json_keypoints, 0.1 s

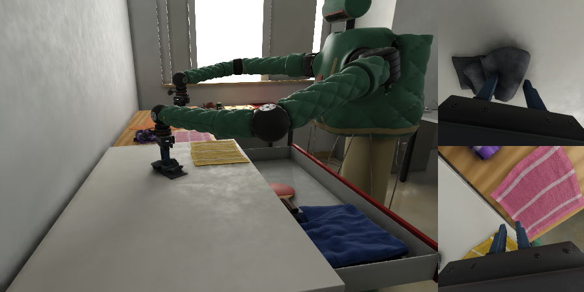R 830 -363 965, -1 0 -100, -46 -89 0, 20. L 921 70 856, 0 0 -100, 30 -95 0, 54. Base. Camera 841 1187 1285, -14 -94 -32, -99 15 -2
{"right": {"points": [830.8, -362.9, 1084.6, 839.5, -345.5, 964.6, 821.0, -380.9, 964.7]}, "left": {"points": [920.6, 70.1, 975.7, 931.7, 35.4, 855.6, 909.6, 105.5, 855.8]}, "base": [0.0, 0.0, 0.000]}

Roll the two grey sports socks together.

{"right": {"points": [831.0, -363.0, 1084.4, 839.6, -345.7, 964.3, 821.1, -381.0, 964.5]}, "left": {"points": [920.9, 70.2, 974.9, 932.0, 35.4, 854.9, 909.9, 105.5, 855.0]}}
